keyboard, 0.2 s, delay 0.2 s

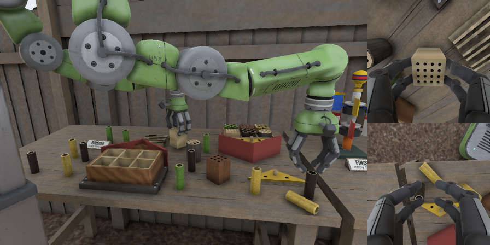R 322 281 531, 0 100 0, -99 0 16, 22, tips 18 -19 147, 18 19 146, -18 19 146, -18 -19 146. L -32 314 939, 0 100 0, -61 0 80, 51, tips 18 33 146, 18 -34 146, -18 -34 146, -18 33 146. Base. Camera 404, -1 29 96, 100 2 0

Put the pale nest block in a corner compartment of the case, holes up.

L> a8 r34 s18 q6 x15
